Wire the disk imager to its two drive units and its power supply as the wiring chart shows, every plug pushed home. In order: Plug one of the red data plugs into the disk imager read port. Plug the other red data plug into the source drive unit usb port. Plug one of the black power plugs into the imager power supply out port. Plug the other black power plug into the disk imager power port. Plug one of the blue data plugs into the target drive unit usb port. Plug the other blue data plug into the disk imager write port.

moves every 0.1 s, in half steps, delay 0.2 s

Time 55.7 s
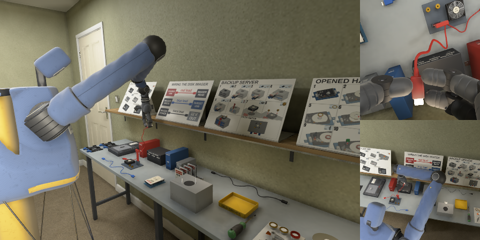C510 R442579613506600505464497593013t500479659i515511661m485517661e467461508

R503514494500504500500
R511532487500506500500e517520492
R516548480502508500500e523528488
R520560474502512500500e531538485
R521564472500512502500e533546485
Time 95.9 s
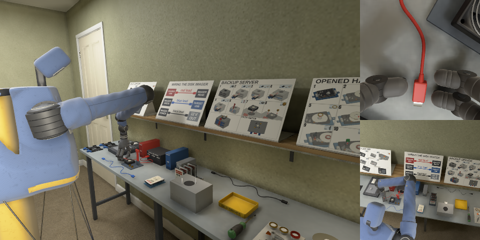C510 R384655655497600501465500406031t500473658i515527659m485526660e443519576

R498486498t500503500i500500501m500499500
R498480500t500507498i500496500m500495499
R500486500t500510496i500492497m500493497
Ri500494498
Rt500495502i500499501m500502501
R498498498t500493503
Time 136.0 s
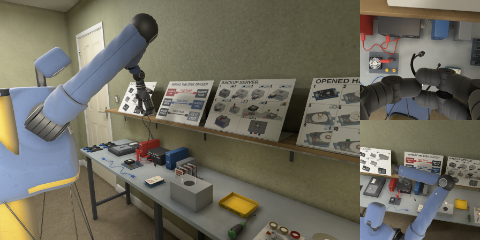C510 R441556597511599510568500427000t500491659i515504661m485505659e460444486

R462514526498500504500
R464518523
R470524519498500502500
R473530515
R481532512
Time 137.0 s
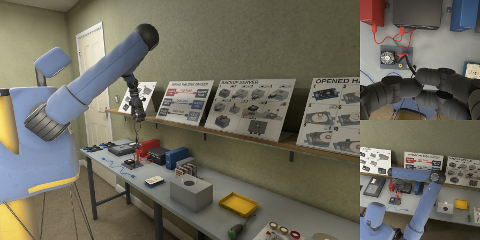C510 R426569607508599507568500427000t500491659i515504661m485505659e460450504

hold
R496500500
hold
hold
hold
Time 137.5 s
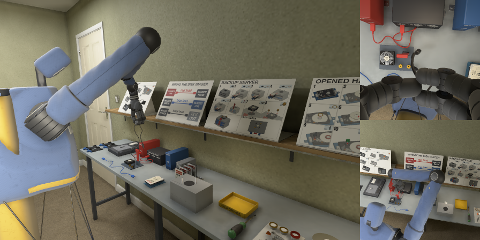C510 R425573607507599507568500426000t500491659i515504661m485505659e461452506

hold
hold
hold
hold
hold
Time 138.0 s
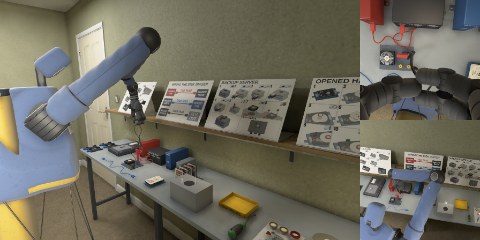C510 R425573607507599507568500427000t500491659i515504661m485505659e461452506

hold
hold
hold
hold
hold
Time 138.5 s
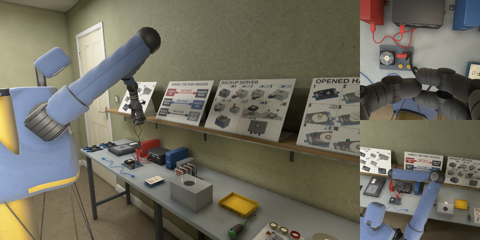C510 R425573607507599507568500427000t500491659i515504661m485505659e461452506

hold
hold
hold
hold
hold
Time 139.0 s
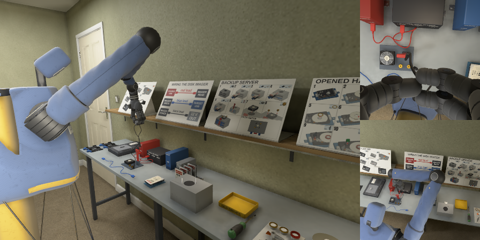C510 R425573607507599507568500427000t500491659i515504661m485505659e461452506

R507502489e503498490
R518506478
R525506468
R532508459
R536510454
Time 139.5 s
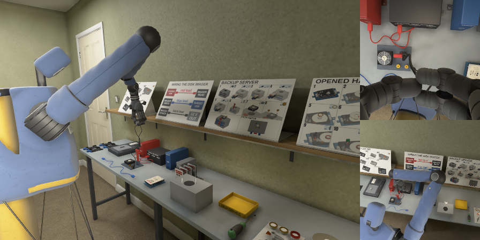C510 R428574605508599507568500427000t500491659i515504661m485505659e462451504

R538512452
R538514452498500498500
R534518455e518512456
R530528459e518518460
R525536464e523526468
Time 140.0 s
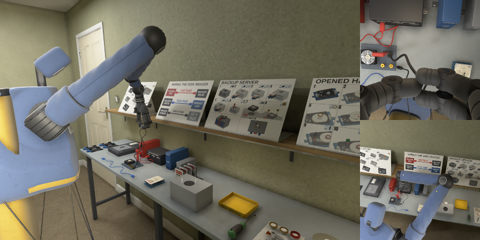C510 R439578592508599507568500427000t500491659i515504661m485505659e468455490

R517546470498500500500e526532481
R512552477e525534492
R506556483e522534498
R503558484m500496498e522536500
R503556486500500500500e524538500
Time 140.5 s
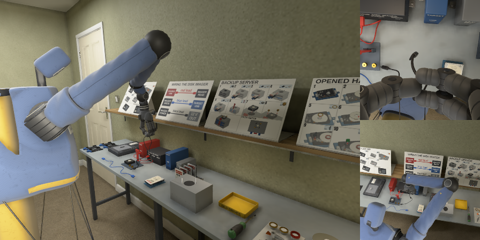C510 R446589583507600506568500427000t500491659i515504661m485505659e474461483

R505554486e524540500
R509554485498500500500e524540498
R514554483e524540494
R522550480e523538484
R526544478500500500500e522536476
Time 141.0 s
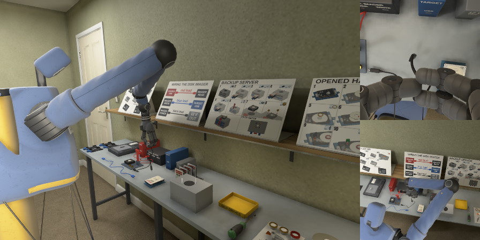C510 R448606578507600505568499427000t500491659i515504661m485505659e480471485

R530542477e522536474
R534538479500500500500e520534474
R534540477e518534474
R534540479500500500500e516532474
R534542481
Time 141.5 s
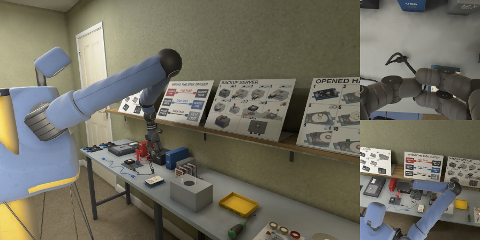C510 R456619572506600505568500427000t500491659i515504661m485505659e485481480

R533540485498500500500
R531542489
R530542493500500500500
R528542497
R526542498500500500500
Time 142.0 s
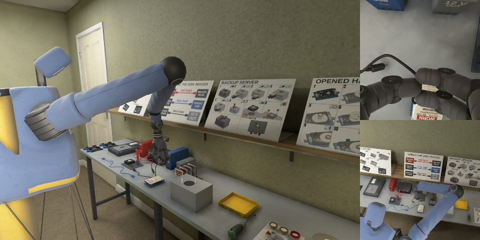C510 R466632567505600504568499427000t500491659i515504661m485505659e489489476

R524540500e509528505
R520536502500500500500
R514528503
R512520499
R506508499
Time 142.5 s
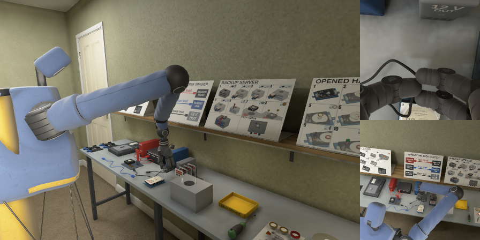C510 R474644567504600504568500427000t500491659i515504661m485504659e492497476

hold
hold
hold
hold
hold
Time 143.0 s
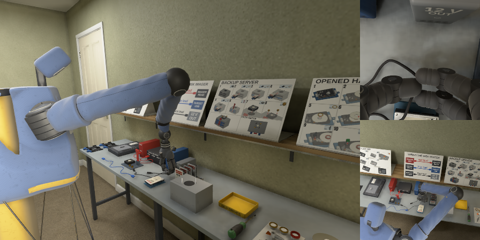C510 R476647567504600504568500427000t500491659i515504661m485504659e492500476

hold
hold
R498508502498502500500
R498518504
R498522504
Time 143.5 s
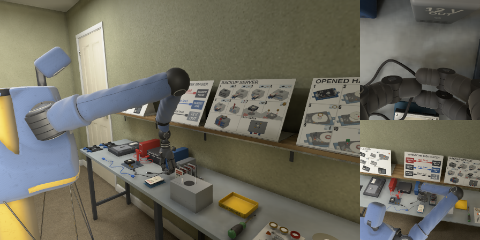C510 R476647567504600504568500427000t500491659i515504661m485504659e492500476

R498518504500500500500
Rt500501497i500500497m500502499
R496500500t500491499i500512499m500513500
R496498500500500500500t500484501i500519499m500520501
Rt500484502i500519501
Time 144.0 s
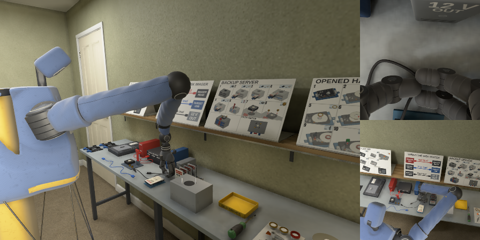C510 R476652568503600503568500426000t500490658i515504660m485505659e493503479

Rm500510501
hold
hold
hold
hold
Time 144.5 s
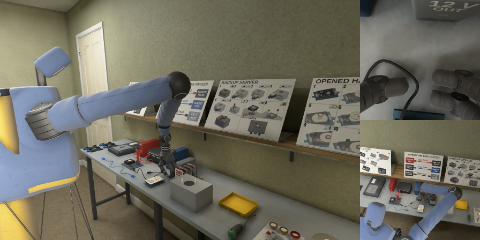C510 R476652568503600503568500426028t500474659i515524660m485524660e493503479

R498494500
R498480500
R498466502
R496456502500504500500
R492452503500510500500
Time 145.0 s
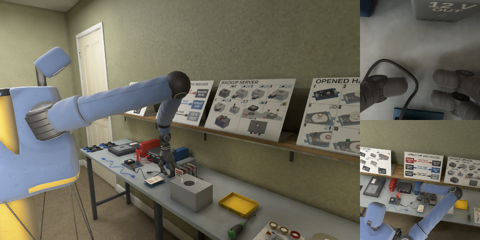C510 R476650568503600503568500426029t500473659i515525660m485525660e493502478

R485462507500524500500e494482501
R477478514500538502500e497496512
R472484519500548502500e501506514
R470488519500554502500e503512514
R468490519500556502500e503514516
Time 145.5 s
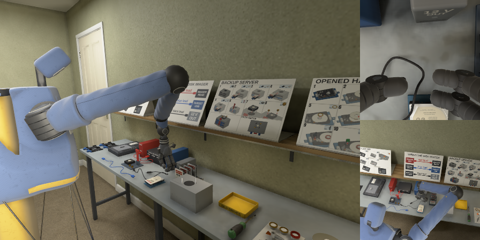C510 R473640569503600503553501415029t500473659i515525660m485525660e492497477

R466488519500556502500e502512518
R466488519500556502500e502510518
R468490519502554502500e501512516
R471490517502548502500
R475490514500540502500
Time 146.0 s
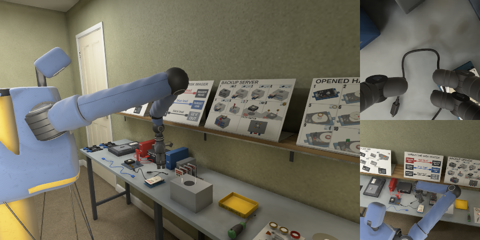C510 R464638574503600502502502400029t500473659i515525660m485525660e492499483

R483494512500530502500
R487496509500520502500
hold
R496498500500502500500
hold
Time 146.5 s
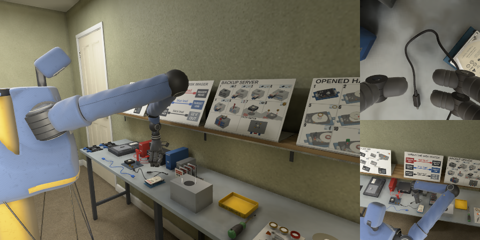C510 R459636578502600502468503405029t500473659i515525660m485525660e492501486

hold
R483504508500490500500
R463512517498478502500
R448520525496470504500
R442522527498468504500e494514549
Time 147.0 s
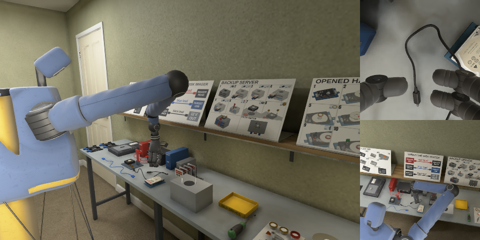C510 R456637579501600502472502404029t500473659i515525660m485525660e492502487

R450518521500474504500e495510537
R465512513500480504500
R481506508
hold
R498498500500500500500
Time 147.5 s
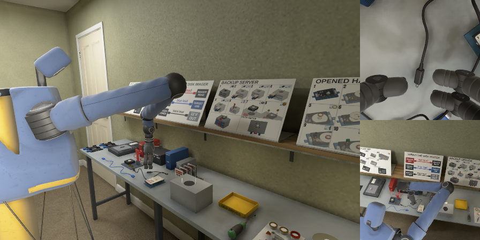C510 R444642584497600500496500400029t500473659i515525660m485525660e490504499

hold
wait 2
R496512502
R496530502
R496538500
R496536500
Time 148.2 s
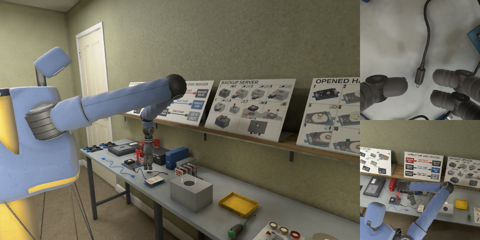C510 R444645584497600500496500400029t500473659i515525660m485525660e490506500

R496530500
R496520500
R496518500
R498516502
R498508502
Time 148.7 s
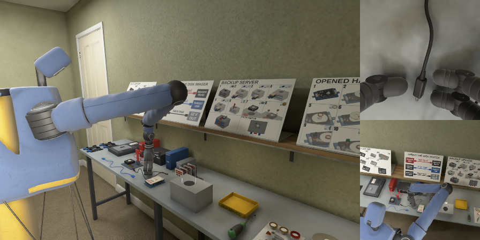C510 R444654584497600500496500400029t500473659i515525660m485525660e491513502

Rt500506500i500496501m500495500
hold
hold
R498506500i500497502m500496501
Rt500502501i500497502m500496501
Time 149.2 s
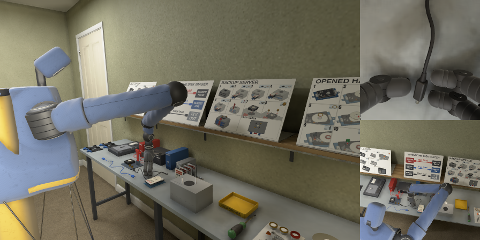C510 R444655584497600500496500400020t500478658i515522659m485521659e491514503

Ri500497502m500496501
Rt500503500i500496501m500495500
Rt500503500i500496501m500495500
R498506500t500499500i500496501m500495500
Rt500499500i500500501m500499500
Rt500503499i500499500m500498499
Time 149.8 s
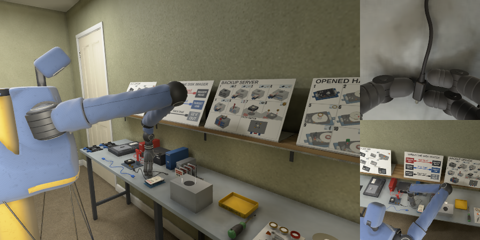C510 R444655584497600500496500400013t500481658i515518659m485515660e491514503

Rt500507497i500497499m500497498
Ri500496499m500496498
Rt500506498i500495499m500495498
hold
hold
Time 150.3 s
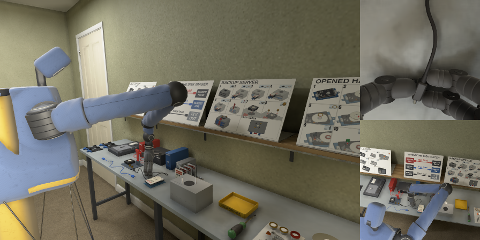C510 R444655584497600500496500400008t500484656i515517658m485513659e491514503

hold
hold
Ri500495499
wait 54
R498494502
R498482502
